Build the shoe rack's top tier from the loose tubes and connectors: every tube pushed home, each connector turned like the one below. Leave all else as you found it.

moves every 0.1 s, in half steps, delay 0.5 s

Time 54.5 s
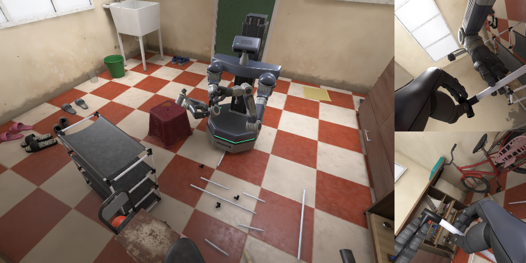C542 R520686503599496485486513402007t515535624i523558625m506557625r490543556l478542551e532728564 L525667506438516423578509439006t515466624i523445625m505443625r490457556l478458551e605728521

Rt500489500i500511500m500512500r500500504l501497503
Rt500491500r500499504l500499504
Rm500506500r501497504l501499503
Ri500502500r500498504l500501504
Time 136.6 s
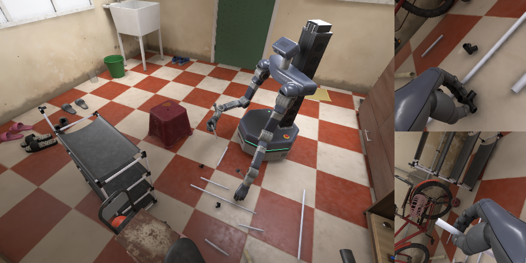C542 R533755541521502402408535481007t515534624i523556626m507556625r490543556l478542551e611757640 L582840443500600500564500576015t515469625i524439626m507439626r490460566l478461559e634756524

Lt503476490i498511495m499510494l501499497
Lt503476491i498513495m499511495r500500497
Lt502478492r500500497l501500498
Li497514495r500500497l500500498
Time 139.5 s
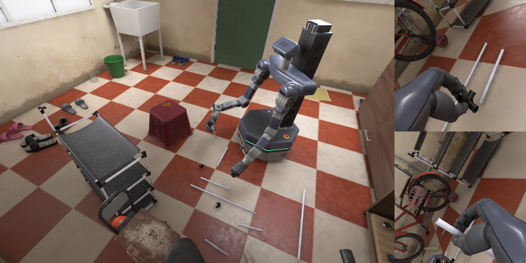C542 R534762546531508405409532473007t515534624i523556626m506556625r490543556l478542551e610756642 L574804473495600499590505544007t514465624i525444626m507442626r490457556l478459551e650762541

R508512525499484507500 L479446587500536504500t502479492
R509510527499486507500 L479446587500536504500
R509508527499486507500 L480446587500536504500
R509508527497484508500 L480448587499536503500
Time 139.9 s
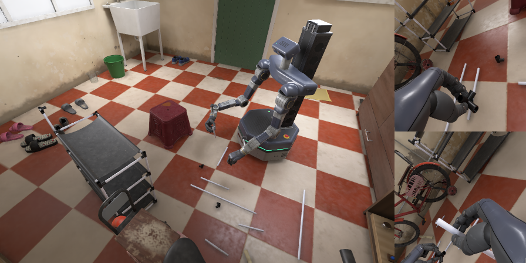C542 R535766551539514409411530466007t516534624i524555626m506556625r490543556l478542551e608755643 L570794490493600500597507521007t514465624i525444626m507442626r490457556l478459551e655762544

R508504525495486509500 L479446589500536504500
R509502527495488509500 L479446589500536504500
R511500526493488509500 L479446587500536504500t503479491i496513494
R510500524493488509500 L479446587502534504500
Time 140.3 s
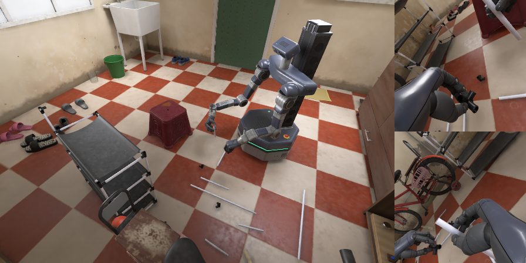C542 R537770557549516415414525455007t516534624i524555626m506556625r490543556l478542551e606754644 L565781512489599502599511491007t514465624i525444626m507442626r490457556l478459551e655762544

R510498524491488508500 L479446587502534504500
R510496524491488508500 L479448587500536504500
R512496523491488510500 L480448587500536504500
R510496524491490510500 L480446587499536503500
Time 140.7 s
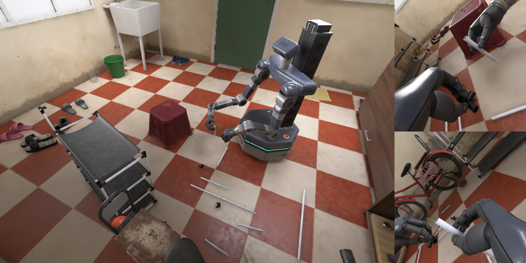C542 R539771563557517420418518446007t516534624i524555626m506556625r490543556l478542551e604754645 L560770531487599504592513464007t514465624i525444626m507442626r490457556l478459551e650762541

R511496526491490508500 L479446589500536504500
R510496524491490508500 L481450582500532504500e436474512
R506496515 L489468550499520503500
hold
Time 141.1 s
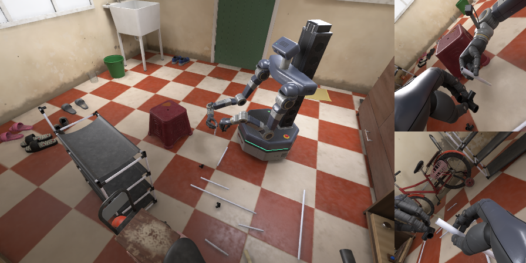C542 R541771569563515424422509438007t516534624i524555626m506556625r490543556l478542551e603753646 L555758551486599507579516441007t515465624i525444625m507443626r490457556l478459551e638760539

R502500499500498500500
Lt503479492m499510494
hold
R502498499
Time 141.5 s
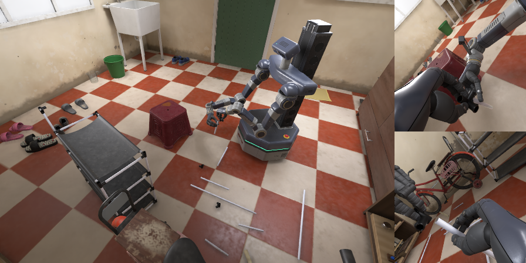C542 R544771574567515428427499432007t516534624i524555626m506556625r490543556l478542551e602752647 L550747570486598510560517422007t515465624i525444625m507443626r490457556l478459551e624755539

hold
L500502500503500501500
L500508500504500505500
L497514499505500507500
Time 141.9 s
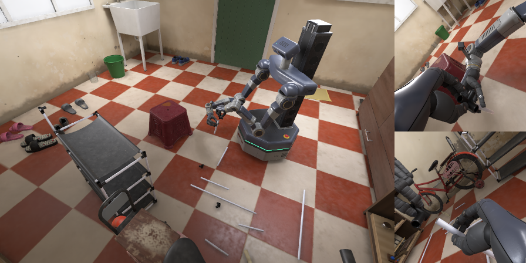C542 R544771575568515429428498431007t516534624i524555626m506556625r490543556l478542551e601752647 L550746572486598510558517420007t515465624i525444625m507443626r490457556l478459551e622754540

L497514499507500506500
L499510498
L500504500501500502500
Rt502520493i498487495m500494498
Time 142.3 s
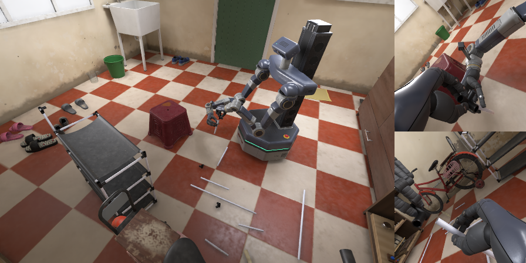C542 R544770575568515429428498431007t516534624i524555626m506556625r490543556l478542551e601752647 L549746572485598511558518420007t515465624i525444625m507443625r490457556l478459551e622754540

hold
hold
Rt503519493i497489495m499493497 L500500500
Rt504518494i496490496 L498502501
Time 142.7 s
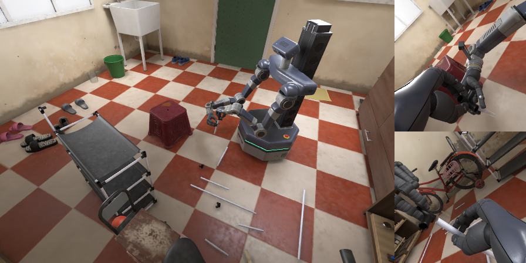C542 R544771575568515429428498431007t516534624i524555626m506556625r490543556l478542551e601752647 L549749572482597515557523421007t515465624i525444625m507443625r490457556l478459551e626756540

L499504503
Rt504517494i497490496m500494497 L501504502
L500504500t503478492i495514494m499510496
L500504500
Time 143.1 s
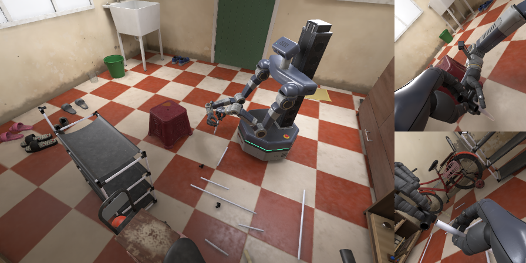C542 R544771575568515429428498431007t515534624i525554626m507557626r490543556l478542551e601752647 L549749572481597515557523421007t515465624i525444625m507443625r490457556l478459551e626756540

L500504500
L500504500
L500506500t500478492i498514494m500508496
L500508500
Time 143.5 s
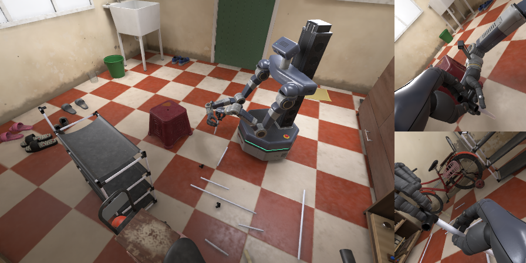C542 R544771575568515429428498431007t515534624i523555626m506557626r490543556l478542551e601752647 L548750572481597515557523421007t515465624i525444625m507443625r490457556l478459551e627756540

hold
R500498500 L502498499500500500500
hold
Lt498478492i498515494m499507496
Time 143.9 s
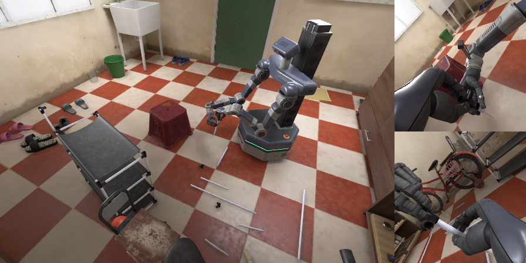C542 R544771575568515429428498431007t515534624i524555626m507557625r490543556l478542551e601752647 L548750572481597515557523421007t517466624i522442625m506445625r490457556l478459551e627757540

Rt505517494i497489495m499493497
hold
Lt499479492m500509495
Rt505518494i498488495
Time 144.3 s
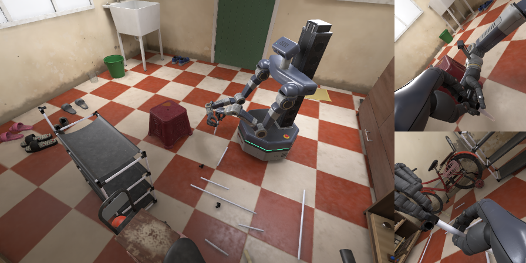C542 R544771575568515429428498431007t514534624i524555626m507557626r490543556l478542551e601752647 L548750572481597515557523421007t517466624i523442625m507444625r490457556l478459551e627757540

Rt505519493i498487495m499492497 L500504500
Rt505520493
Rm500492496 L500504500
L500504500
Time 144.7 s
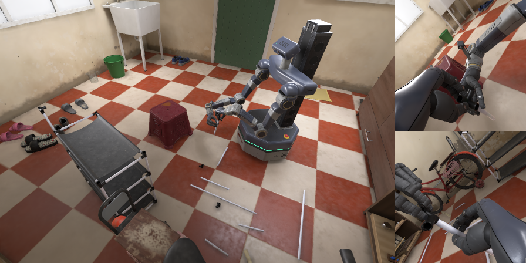C542 R544771575568515429428498431007t515534624i524555625m506557625r490543556l478542551e601752647 L548750572481597515557523421007t516465624i524442625m506443625r490457556l478459551e627757540

Rt505518494i497488495m500493497
L500506500
L500504500
L502502499
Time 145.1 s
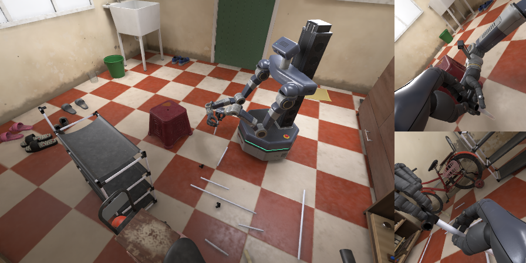C542 R544771575568515429428498431007t515534624i524555625m505557626r490543556l478542551e601752647 L548751572481597515557523421007t515465624i524443625m506443625r490457556l478459551e627757540

Rt506517494i497489495m500494497
L501500497
L499500498
hold
Rt505518494m499494497 L497500499
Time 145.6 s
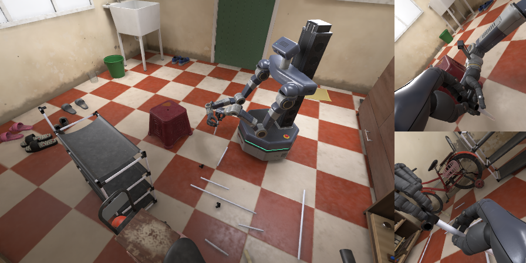C542 R544771575568515429428498431007t515534624i525555625m506557626r490543556l478542551e601752647 L548751572481597515557523421007t515465624i524443625m506443625r490457556l478459551e627757540

Rt505519493i497488495m499493497 L498500501
L499500503
L502498506
L503500503
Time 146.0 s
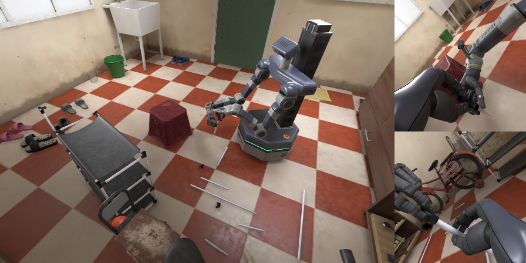C542 R544771575568515429428498431007t515533624i524555625m506556625r490543556l478542551e601752647 L548750572481597515557523421007t515465624i524443625m506443625r490457556l478459551e627757540

L503504501
hold
L500504500
L498504501
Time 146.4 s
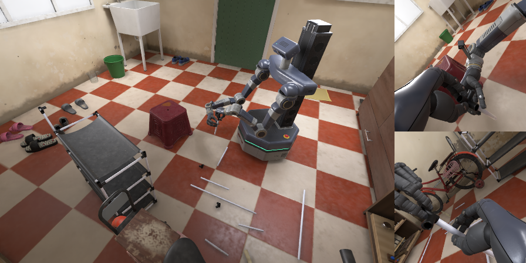C542 R544771575568515429428498431007t516533624i525555625m506556625r490543556l478542551e601752647 L548750572481597515557523421007t515465624i524443625m506443625r490457556l478459551e627756540

L500504500
hold
L502502499
L502500499
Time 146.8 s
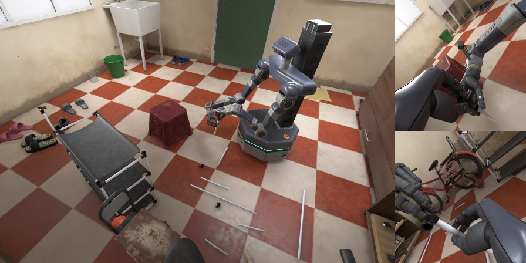C542 R544771575568515429428498431007t515533624i525555625m506557625r490543556l478542551e601752647 L548750573481597515557523421007t515465624i524443625m506443625r490457556l478459551e627757540

L502502499t499480492m500509496
L500504500
L500506500
L500506500
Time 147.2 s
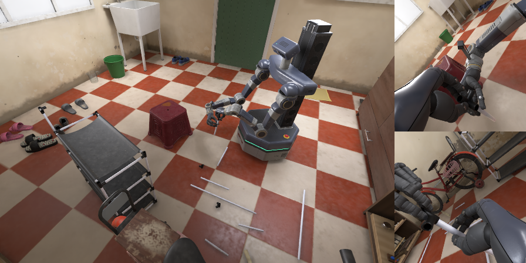C542 R544771575568515429428498431007t515534624i525555625m505557625r490543556l478542551e601752647 L548751573481597515557523421007t515465624i524443625m506443625r490457556l478459551e627757540

L502506499
L504504498
L501502497
L499504498
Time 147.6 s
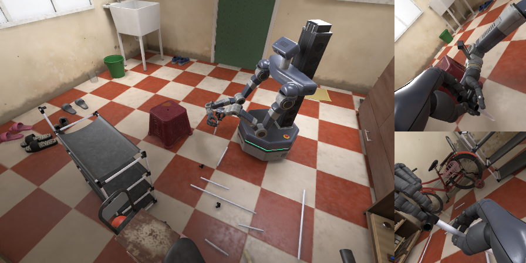C542 R544771575568515429428498431007t515534624i525555625m505557625r490543556l478542551e601752647 L548751573481597515557523421007t515465624i524443625m507443625r490457556l478459551e627757540

Rt507519493i496488495m500493496 L500506500
hold
L500508500
L502506499
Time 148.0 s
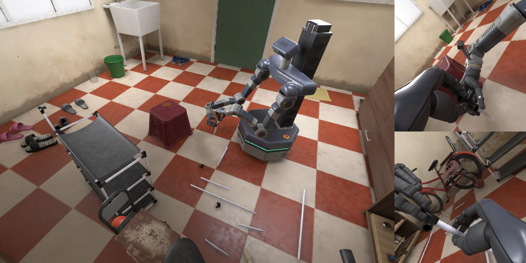C542 R544771575568515429428498431007t515533624i525555625m505557625r490543556l478542551e601752647 L548751572481597515557523421007t515465624i524443625m507443625r490457556l478459551e628757540

Rt507521492i498486494m500492496 L503502497
Rt507522492 L501502497
Ri497486494 L500506500
L500508500
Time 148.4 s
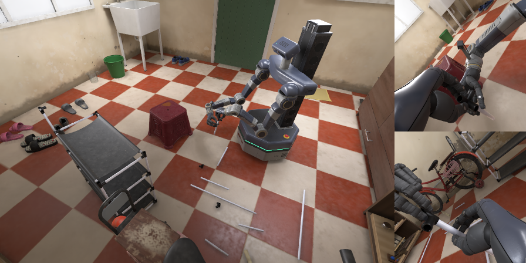C542 R544771575568515429428498431007t515534624i523555625m506557625r490543556l478542551e601752647 L548751572481597515557523421007t514465624i524443625m507443625r490457556l478459551e628757540

hold
hold
Rt507521492i498487494 L499504498
L501502497
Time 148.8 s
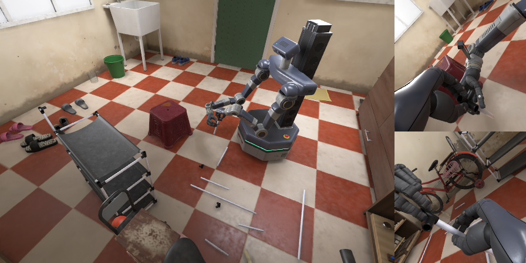C542 R544771575568515429428498431007t515534624i525555625m506556625r490543556l478542551e601752647 L548751572481597515557523421007t514465624i524443625m507443625r490457556l478459551e628757540

hold
L500506500
Lt501479492
L500508500
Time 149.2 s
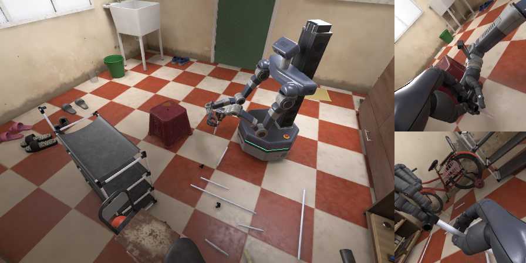C542 R544771575568515429428498431007t515534624i523555625m506556625r490543556l478542551e601752647 L548751572481597515557523421007t514465624i524443625m507443625r490457556l478459551e628757540

hold
L499504498
L499502498
L500504500
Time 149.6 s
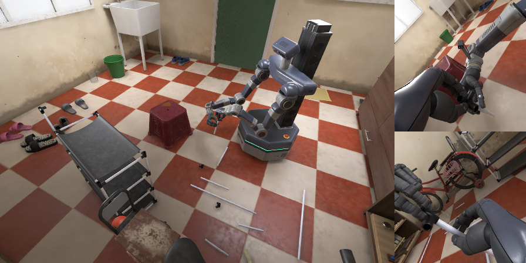C542 R544771575568515429428498431007t515534624i524555625m506556625r490543556l478542551e601752647 L548751572481597515557524421007t514465624i524443625m507443625r490457556l478459551e628757540

L500506500
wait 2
L500504500
L498502501
L496502502
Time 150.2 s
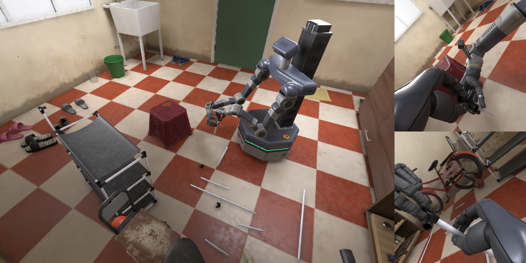C542 R544771575568515429428498431007t516534624i524555625m506556625r490543556l478542551e601752647 L548751572481597515557523421007t514465624i524443625m507443625r490457556l478459551e627757540

L498502501
L499500503
Lt502479492m499510495
L502500504
L504500505
hold
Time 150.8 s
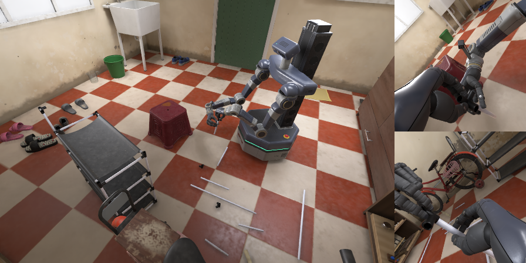C542 R544771575568515429428498431007t516534624i524555625m506556625r490543556l478542551e601752647 L548750572481597515557523421007t514465624i524443625m507443625r490457556l478459551e627757540

Rt506522491i497486494 L501500502
L503498501
L503502501
L501504502
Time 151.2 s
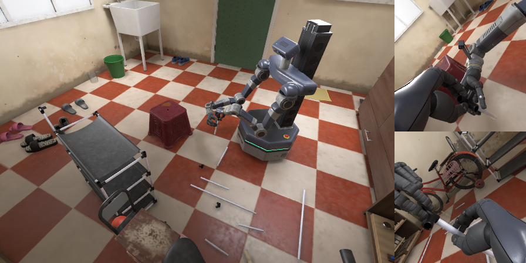C542 R544771575568515429428498431007t516534624i524555625m506556625r490543556l478542551e601752647 L548750572481597515557523421007t515465624i524443625m507443625r490457556l478459551e627756540

L499502503
L500502500
L500506500
L500506500
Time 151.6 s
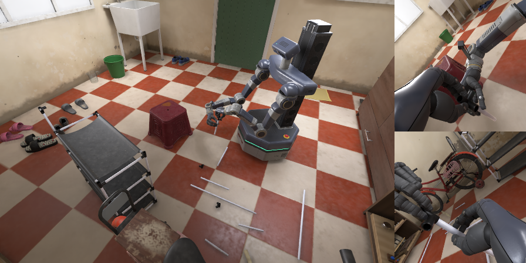C542 R544771575568515429428498431007t516534624i524555625m506556625r490543556l478542551e601752647 L548750573481597515557523421007t515465624i524443625m507443625r490457556l478459551e627756540

L500506500
L500506500
hold
L502504499
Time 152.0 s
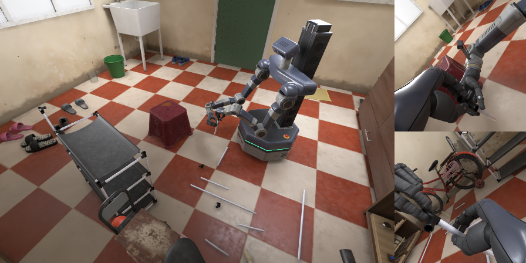C542 R544771575568515429428498431007t516534624i524555625m506556625r490543556l478542551e601752647 L548751573481597515557523421007t515465624i524443625m507443625r490457556l478459551e627757540

L502506499
L500506500
L500506500498500501500
hold
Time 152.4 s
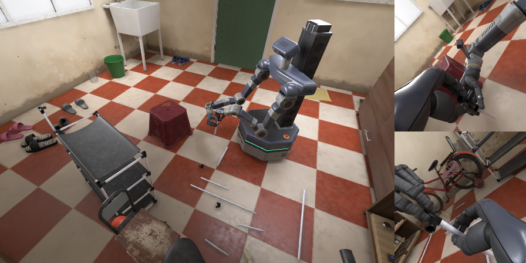C542 R544771575568515429428498431007t516534624i524555625m506556625r490543556l478542551e601752647 L548752573481597515557523421007t515465624i524443625m507443625r490457556l478459551e628757540

L500506500
hold
L500508500
hold
